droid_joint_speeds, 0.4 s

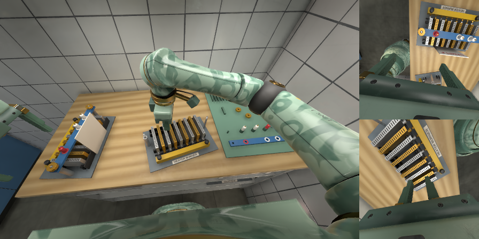R joints 82 10 -73 103 127 -135 -123, 411 13 160, 1 1 -100, -99 14 -1, 30. L joints 62 85 -31 139 157 -136 6, 301 343 248, 1 0 -100, 98 -18 1, 110. Torso joints 308. Base. Camera 152 -7 516, 61 -6 -79, -10 -100 0

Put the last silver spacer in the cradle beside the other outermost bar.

[-0.08, 0.93, 0.10, 0.54, 0.02, 0.14, 0.25, 0.73, -0.01, 0.00, 0.00, 0.00, -0.02, 0.01, -0.01, 0.00, 0.003, 0.000, 0.000, 0.000]
